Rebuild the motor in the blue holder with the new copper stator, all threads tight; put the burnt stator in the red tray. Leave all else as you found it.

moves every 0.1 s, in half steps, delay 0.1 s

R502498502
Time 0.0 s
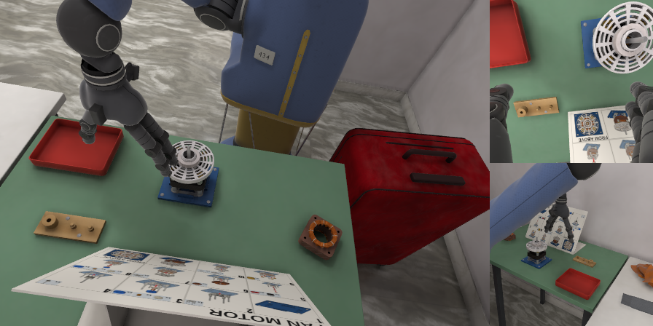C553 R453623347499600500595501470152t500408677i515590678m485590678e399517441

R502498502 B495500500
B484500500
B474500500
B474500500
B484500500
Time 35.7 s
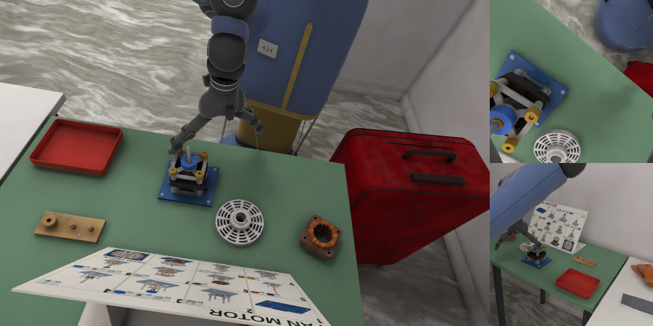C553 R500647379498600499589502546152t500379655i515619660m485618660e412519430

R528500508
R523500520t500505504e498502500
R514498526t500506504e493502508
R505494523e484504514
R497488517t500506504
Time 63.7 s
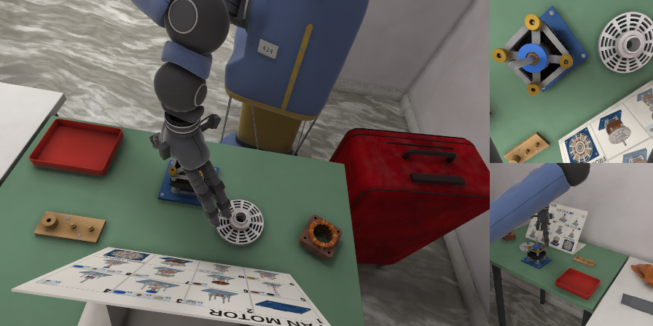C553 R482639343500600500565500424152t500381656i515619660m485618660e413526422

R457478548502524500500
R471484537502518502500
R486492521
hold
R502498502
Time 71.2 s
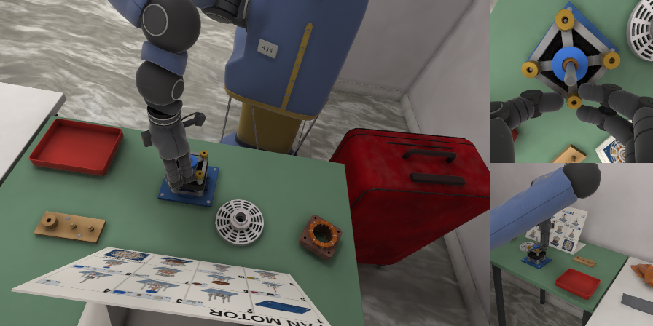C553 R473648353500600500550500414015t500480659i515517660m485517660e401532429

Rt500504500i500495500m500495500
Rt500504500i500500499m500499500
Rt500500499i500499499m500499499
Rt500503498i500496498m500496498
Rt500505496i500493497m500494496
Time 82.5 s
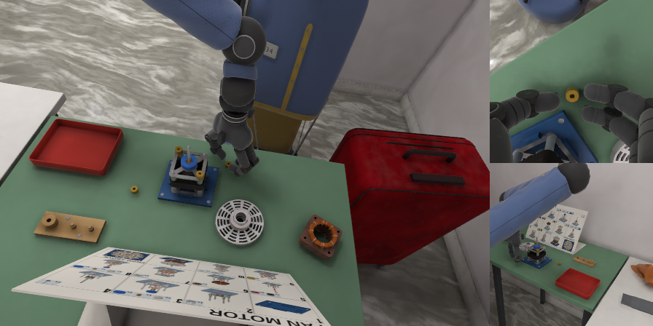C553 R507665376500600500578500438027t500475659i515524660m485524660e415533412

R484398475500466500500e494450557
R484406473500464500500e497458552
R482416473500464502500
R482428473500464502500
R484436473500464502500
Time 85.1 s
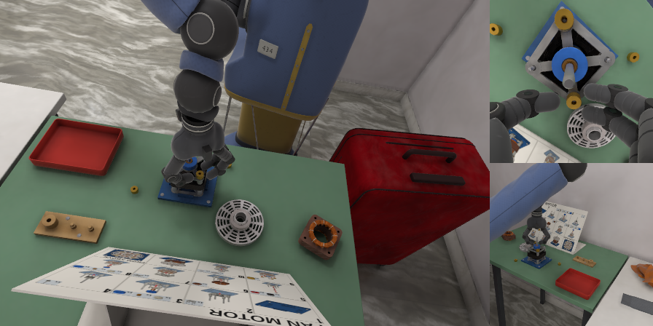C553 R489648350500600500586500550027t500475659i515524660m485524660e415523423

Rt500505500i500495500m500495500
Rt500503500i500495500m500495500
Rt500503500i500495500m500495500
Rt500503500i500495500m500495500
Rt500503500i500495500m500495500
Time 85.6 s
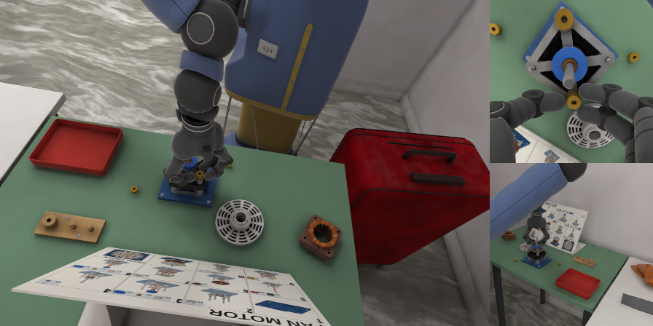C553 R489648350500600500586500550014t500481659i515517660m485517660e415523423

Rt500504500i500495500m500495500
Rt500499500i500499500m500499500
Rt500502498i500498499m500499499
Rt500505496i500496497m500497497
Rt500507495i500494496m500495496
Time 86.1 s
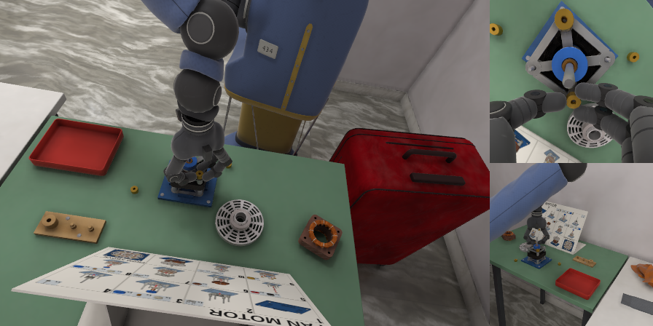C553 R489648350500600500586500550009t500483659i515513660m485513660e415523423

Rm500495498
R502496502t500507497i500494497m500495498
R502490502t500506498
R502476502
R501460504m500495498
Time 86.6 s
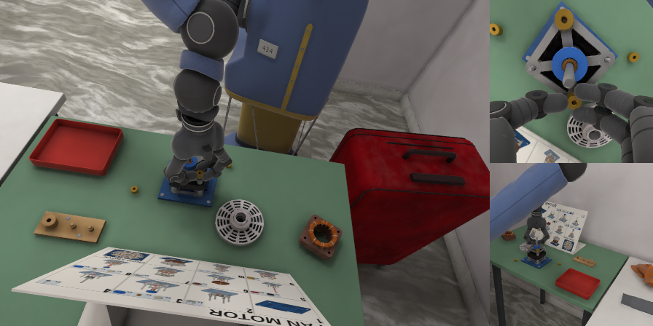C553 R489647350500600500586500550005t500485657i515513659m485512659e415523423

R500440508
R495426515e500468539
R487428525e494468548
R479442537e482478551
R472466551e469492554
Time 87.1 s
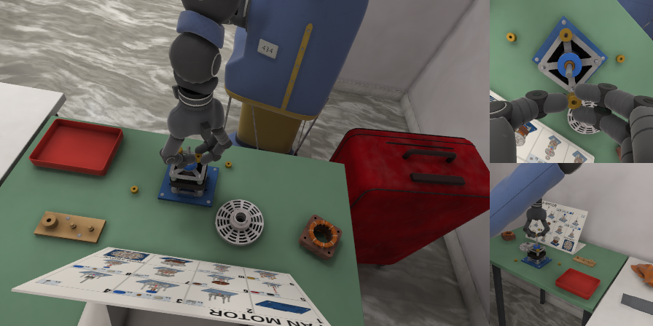C553 R487632353500600500586500550005t500485658i515513659m485512659e415516432

R468484560
R471496555
R479502543
R483522536
R481542537e470524513
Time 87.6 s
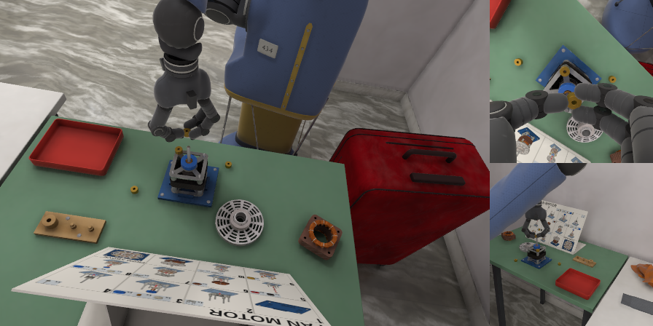C553 R480629366500600499586500550005t500485658i515513659m485512659e406516445

R477564544e462532512
R472576551e455542512
R474586551e454550504
R477590544e458552497
R482590539e463554491
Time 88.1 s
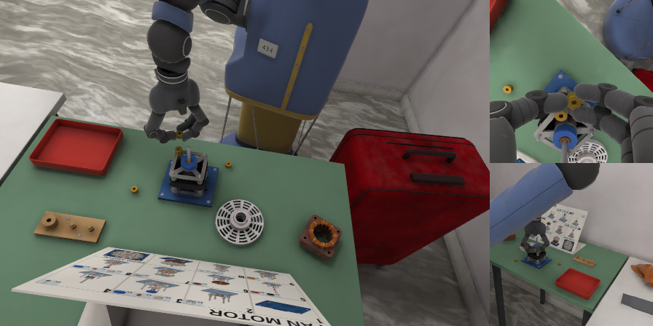C553 R473646378500600500586500550005t500485658i515513659m485512659e396524448

R483584534
R487572525e462564484
R493556516e463568479
R500540508e475554481
R503526503
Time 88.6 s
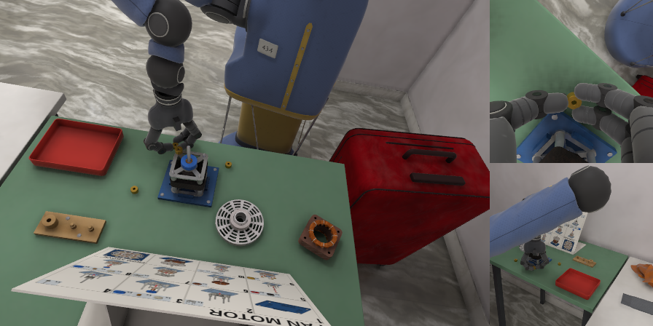C553 R469667385500600500586500551005t500485658i515513659m485512659e388539443

R502512502
hold
hold
Rt500504498i500495498m500496498
Rt500501499i500498499m500499499
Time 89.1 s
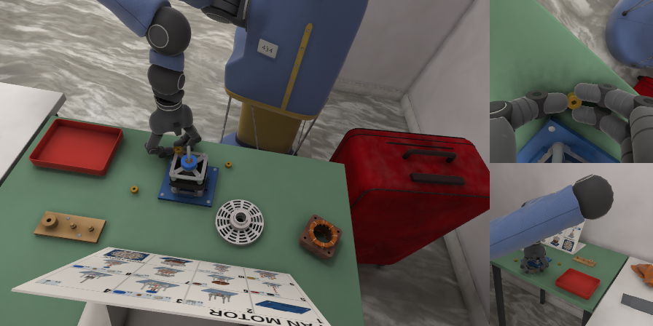C553 R469671386500600500586500551005t500485658i515513659m485512659e386542441

Rt500499500i500501500m500501500
Rt500498500i500502500m500502500
Rt500497500i500504500m500503500
Rt500496500i500504500m500504500
Rt500491500i500510500m500511500
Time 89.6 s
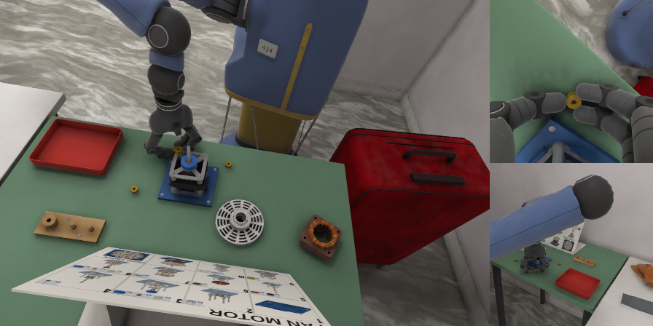C553 R469671385500600500586500551010t500482658i515515660m485514659e386542441

Rt500493500i500508500m500509500
Rt500495501
Rm500502501
R502494502
R504478499
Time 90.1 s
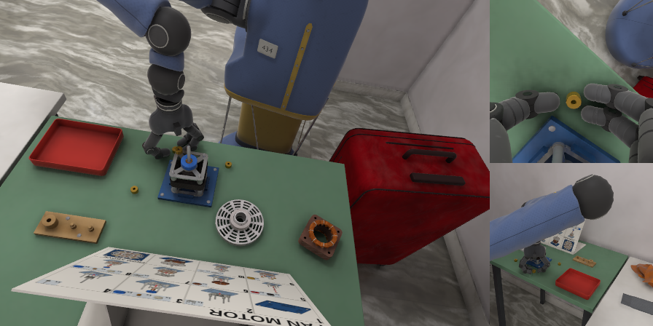C553 R469671385500600500586500551027t500474658i515524660m485524660e386542441

R503456495500498500500t500501500
R507430484500490500500e511466522
R513414475500484500500e520456518
R517408464500480502500e525454511
R516412460500478502500e526458507
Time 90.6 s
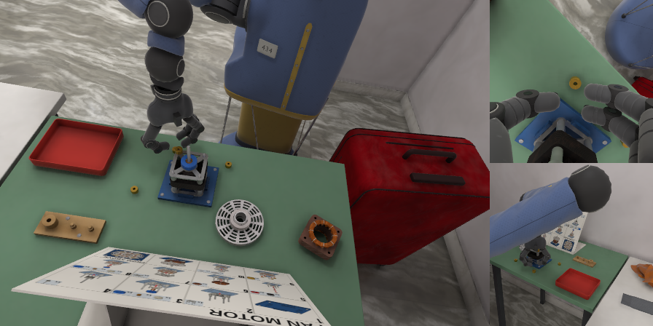C553 R470658382500600500583500556027t500475659i515524660m485524660e389535445

R514428460500478500500e527466500
R514448460500478500500
R516470460500476500500
R518488459500476500500
R512508471500484500500
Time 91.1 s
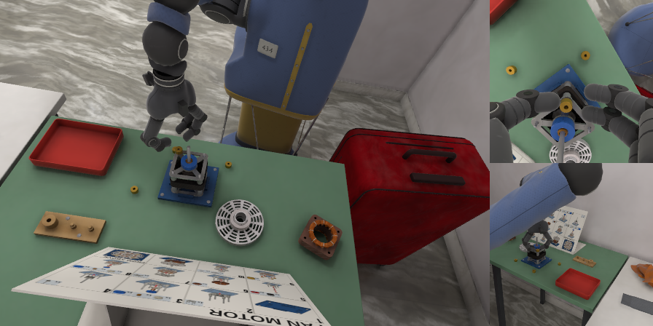C553 R473642371500600500570500572027t500475659i515524660m485524660e396526444

R507522486498492500500
R503528497
R502522502
R502512502e499506496
hold
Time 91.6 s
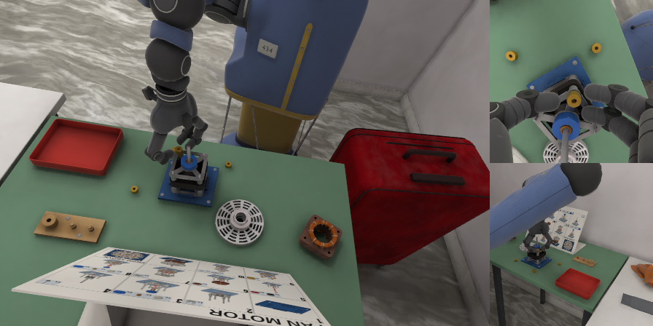C553 R474647367500600500564500577027t500475659i515524660m485524660e398529438

hold
R502496502500500500500
Rt500504500i500496501m500496500
Rt500505500m500495500
Ri500495500m500495500
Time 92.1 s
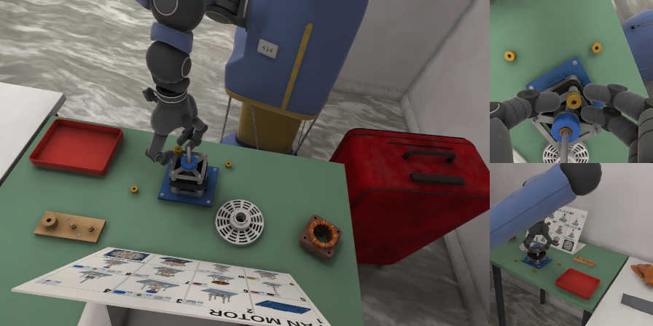C553 R474648367500600500564500577023t500477659i515523660m485522660e398528438

Rt500503500i500495500m500495500
Rt500503500i500495500m500495500
Rt500503500i500495500m500495500
Rt500503500i500495500m500495500
Rt500504500i500495500m500495500
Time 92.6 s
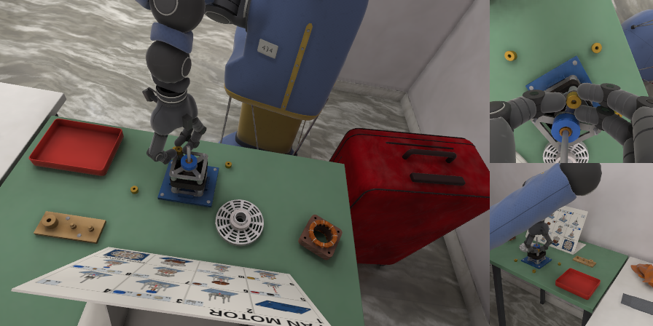C553 R474648367500600500564500577011t500482659i515516660m485515660e398528438

Rt500499500i500495500m500499500
Rt500500499i500499499m500498499
Rt500503497i500498497m500496497
Rt500506497i500497497m500495497
hold
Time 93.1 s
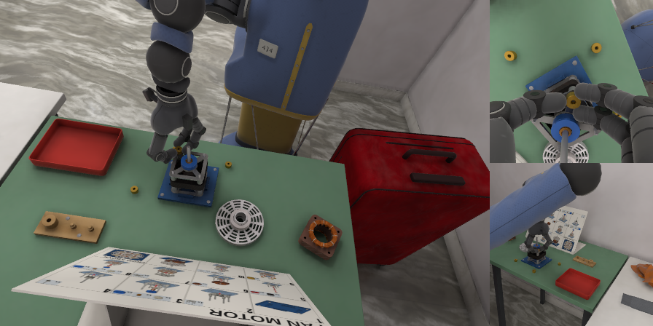C553 R474648367500600500564500577008t500483658i515513660m485513660e398528438

R500496500t500505498i500495498m500495497
R500492500
R500478500m500494497
R498466502t500505498i500495498m500493497
R489468504
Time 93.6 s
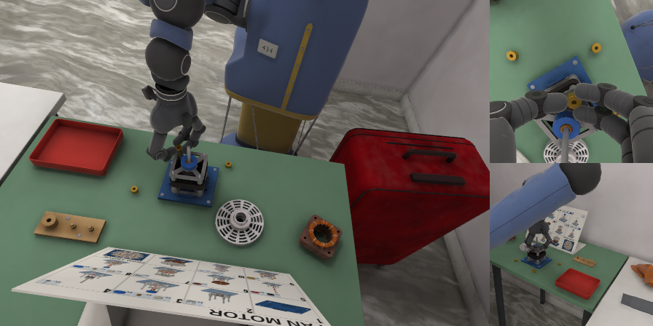C553 R474645367500600500564500577006t500484658i515512660m485513660e398528439

R475480507t500503499i500497499m500495498
R455490510m500495497
R443496512e470512541
R450508513t500504498
R463522510
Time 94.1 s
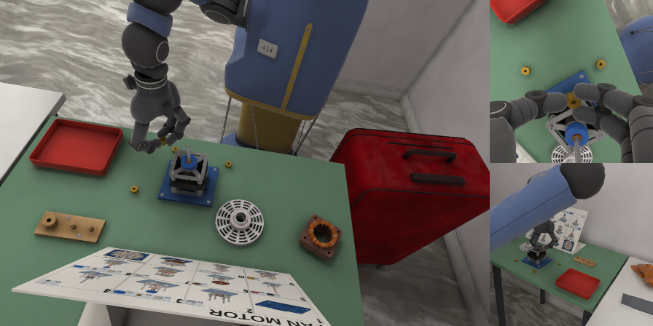C553 R464642369501600500564500577006t500484658i515512660m485513660e393528447

R465548508
R461570508e467544501
R455582510e464550504
R453582512i500496498m500494497e464552506
R465570509t500505497m500493496e470546502
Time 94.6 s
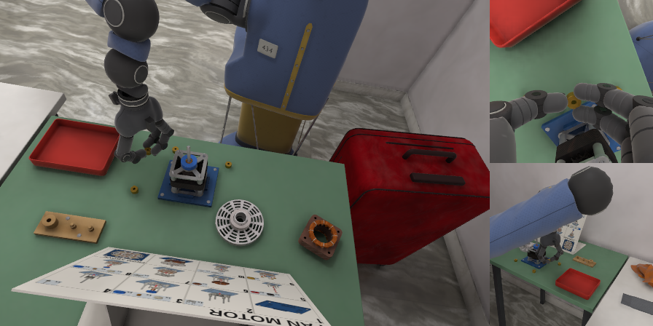C553 R453659372500600501564499577006t500484658i515512660m485513660e386537450

R481554506t500506497i500495497
R492538502
R498526502t500505498i500495498
R502512502t500504499i500496499m500494497
hold
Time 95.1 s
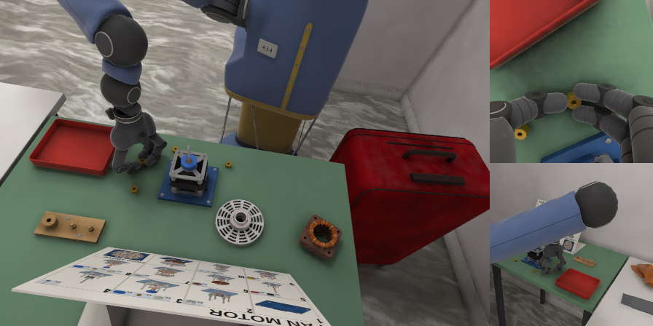C553 R448671373500600500564500577005t500484658i515512660m485512660e381545448

Rt500505498i500496498
Rm500493497
Rm500494497
R502500502t500502499i500499499m500498499
Rt500499500i500501500m500501500
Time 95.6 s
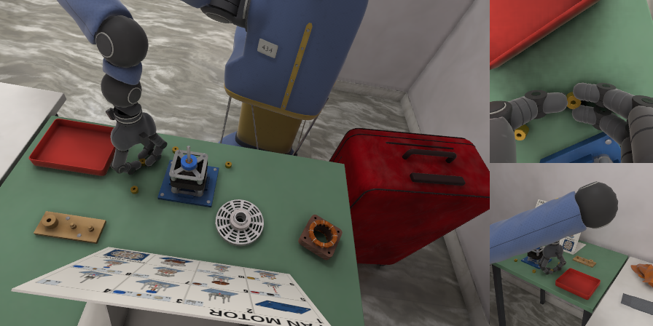C553 R448671373500600500564500577006t500484658i515511660m485512660e381546448

R502502502t500498500i500502500m500502500
R502500502t500497500i500504500m500504500
Rt500495500i500505500m500505500
R502494502t500487502i500515501m500515501
R504474501t500477503i500523501m500523501
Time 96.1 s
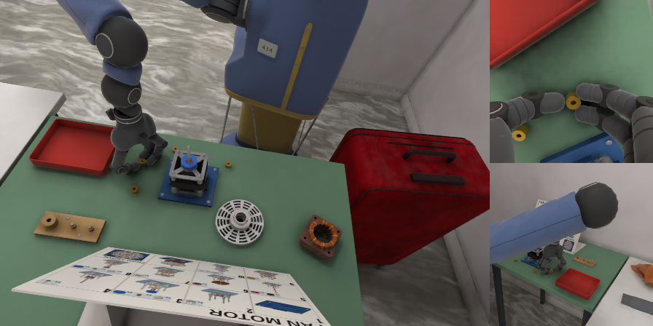C553 R448671373500600500564500577014t500479658i515516659m485516660e381546448

R506450501500502500500t500476510i500529514m500529513e506478517
R514420497500510500500t500476516i500526517m500526517e515462521
R523400493500516500500t500476514i500519513m500519513e520454518
R532392489500522502500t500486508i500514506m500513506e527450511
R538396488500528502500t500494502i500509502m500508502e531450504
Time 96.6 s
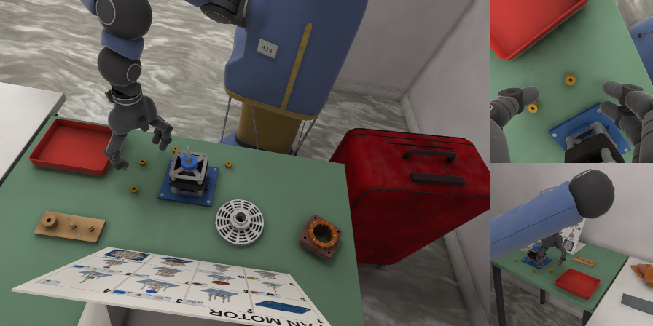C553 R451654372500600500570500572089t500442676i515553677m485554677e384538452

R544408485502534500500e534456495
R546420484502536500500t500499499e532462489
R548440484502538500500e533470481
R550454483502538500500m500501500
R550466483500536500500
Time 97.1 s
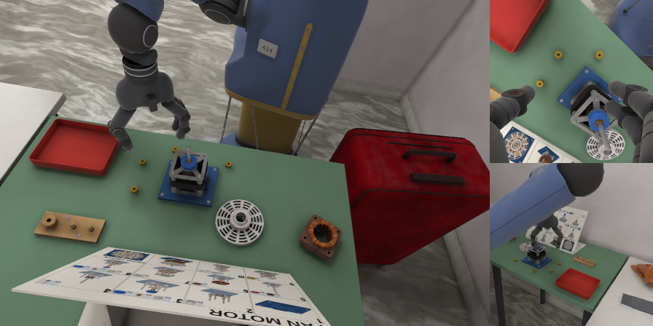C553 R462633367500600500589500546099t500438676i515560678m485560678e393526451

R548476484500536500500
R548484486500538500500
R548490484500538500500
R550496483500536500500e523496466
R548506484500536498500e521500465
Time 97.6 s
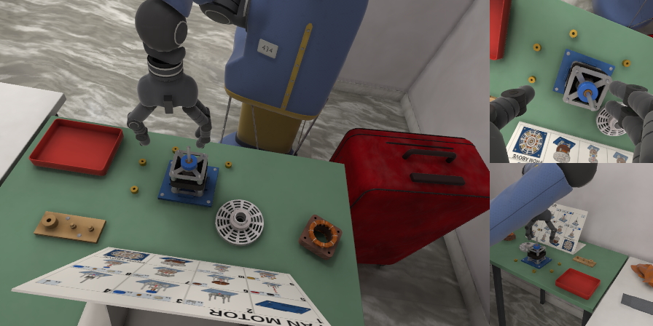C553 R474629362499600500599501513100t500438676i515560678m485560678e401522442

R542524487500530498500
R532544489500524498500
R518564496500514500500
R506572499e487540470
R502562502e487534478
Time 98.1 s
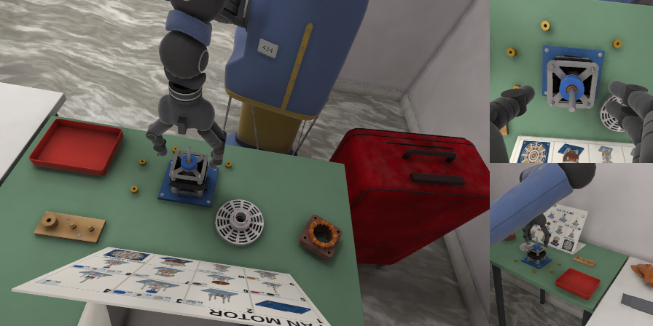C553 R482640359499600501600501492100t500438676i515560678m485560678e405526432

R503542503e489526486
R503518503e491514494
R502504502
hold
hold
Rt500506500i500495500m500495500
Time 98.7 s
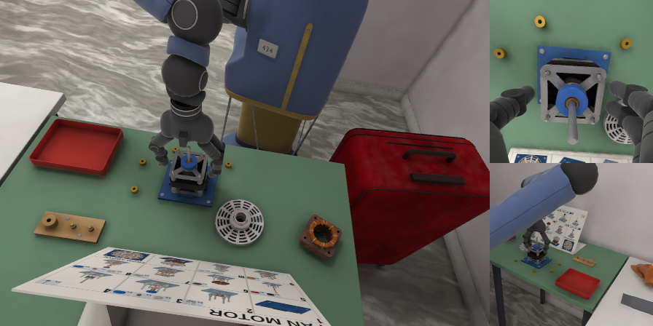C553 R482648359499600500600501492100t500438676i515560678m485560678e403530428

hold
Ri500495500m500495500
Ri500495500m500495500
Ri500495500m500495500
Rt500502500i500495500m500495500
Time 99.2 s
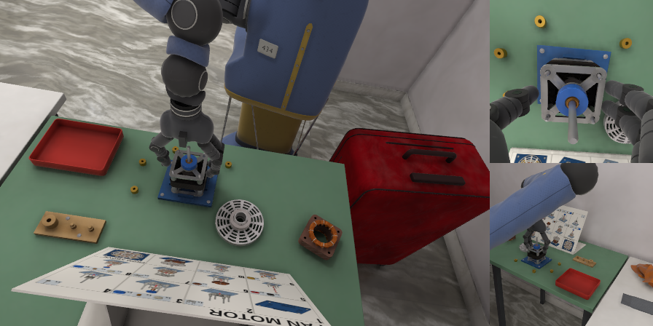C553 R482648359499600500600501492088t500444676i515554678m485554678e403530428

Rt500505500i500495500m500495500
Ri500500501m500501500
Rt500505500i500501500m500501500
Rt500503500i500497500m500497500
Rt500508499i500491499m500492499
Rt500514499i500487499m500487499
R502492502t500515499i500487499m500487499
